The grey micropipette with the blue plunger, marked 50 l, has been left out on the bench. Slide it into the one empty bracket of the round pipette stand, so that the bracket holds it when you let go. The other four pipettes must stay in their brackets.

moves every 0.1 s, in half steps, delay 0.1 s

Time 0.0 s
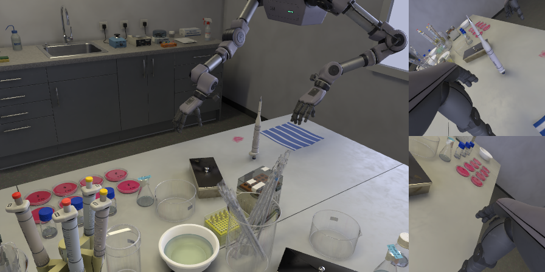C526 R488672628500600500417500445096t515488623i526605624m505606625r484606622l460602603e538584709 L612647610500600500583500555096t515512623i526395624m505394625r484394622l460398603e706570647

hold
R488496502501500504500t500503501i500497501m500496500r500496500l501497501
R470488506503500508500t500507501i499493501m500493500r501493500l501495503
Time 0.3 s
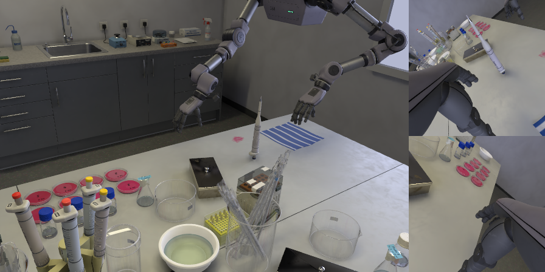C526 R488672628500600500417500445096t515488623i526605624m505606625r484606622l460602603e538584709 L612647610500600500583500555096t515512623i526395624m505394625r484394622l460398603e706571647

R443482514505498519500t500510501i499490501m500490500r501490500l502493503
R420478525508498533500t500511500i499490500m500489500r501490500l501494503
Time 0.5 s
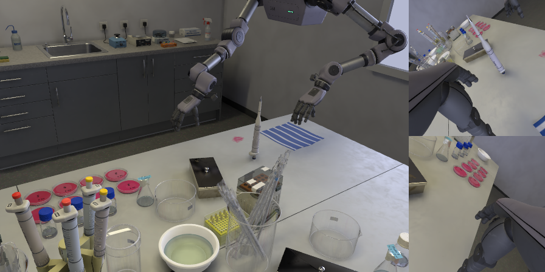C526 R484670629496600501417497444093t515493624i525600626m505601625r484601622l461598605e537584708 L612647610500600500583500555096t515512623i526395624m505394625r484394622l460398603e706571647

R415480529507498542500t500502500i500501500m500499500r500495500
R423484528504496545500t500511501i500495500m500497500r500495500l501495502
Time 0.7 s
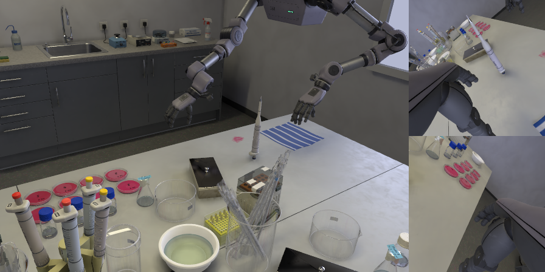C526 R474668632482598504419487444080t515500624i525594626m505595625r485594622l462594607e535583709 L612647610500600500583500555096t515512623i526395624m505394625r484394622l460398603e706570647

R434488528501494544500t500503500i500499500m500498500r500499500l500499501
R444490529500490542500m500495500r500497500l500498501
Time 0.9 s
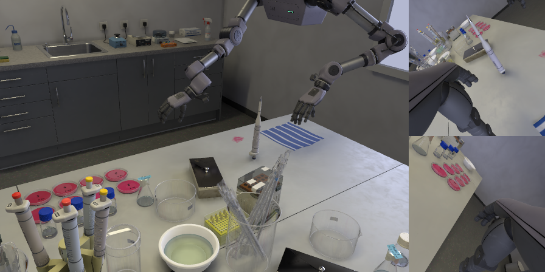C526 R465666635466594504423474442077t515502625i525594626m505595625r485593622l463592608e535582709 L612647610500600500583500555096t515512623i526395624m505394625r484394622l460398603e706571647

R451492528500484540500i500498499m500496500l500499501
R461494527500482534500t500509500i500495500
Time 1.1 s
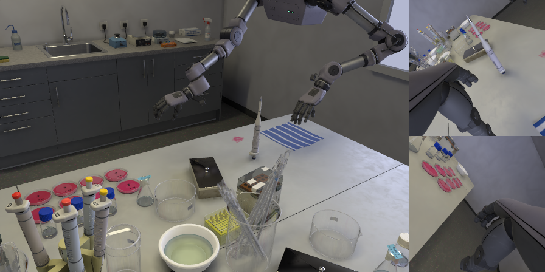C526 R459665638452588502430463439074t515503624i525593626m505592625r485592622l463591608e535583710 L612647610500600500583500555096t515512623i526395624m505394625r484394622l460398603e706571647

R470494528501484527500t499500500i500500499
R476496528503486525500t500501500i500499500e510516511
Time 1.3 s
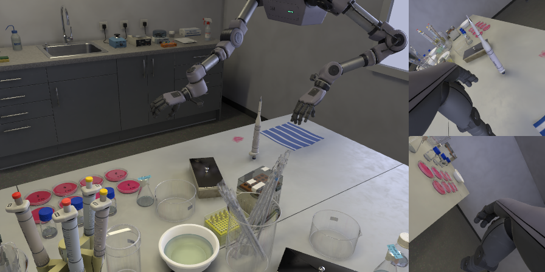C526 R454664640442581498439455434068t515507625i524590625m505591625r485591622l463590609e536585711 L612647610500600500583500555096t515512623i526395624m505394625r484394622l460398603e706570647

R480496526502484523500t500495500i500501500e508508505
R482494526502480523500e509512507
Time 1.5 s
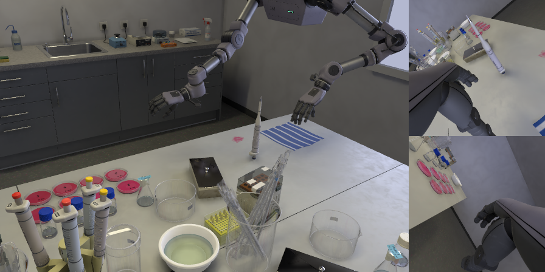C526 R451663643435576495447451431070t515505624i524590625m505590625r485591622l463590608e537587713 L612647610500600500583500555096t515512623i526395624m505394625r484394622l460398603e706570647

R483496534504482522500t500498500e503510509
R489494540503478525500e510522522
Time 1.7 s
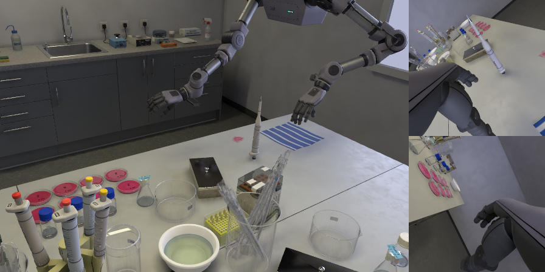C526 R449663646430571491456448427072t515504625i524590625m505590625r485591622l463590608e538588713 L612647610500600500583500555096t515512623i526395624m505394625r484394622l460398603e706570647

R494488543501472527500
R515492552504468528500
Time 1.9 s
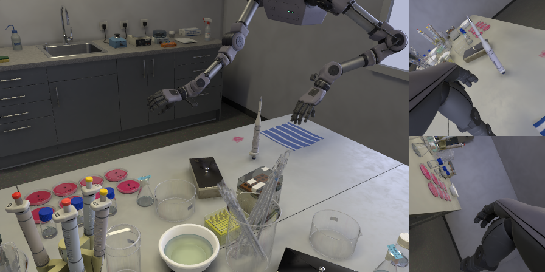C526 R448661650425565485468445423072t515503625i524591625m505590625r485591622l463590608e539590715 L612647609500600500583500555096t515512623i526395624m505394625r484394622l460398603e706570647

R532490554503464531500
R557492558506458534500
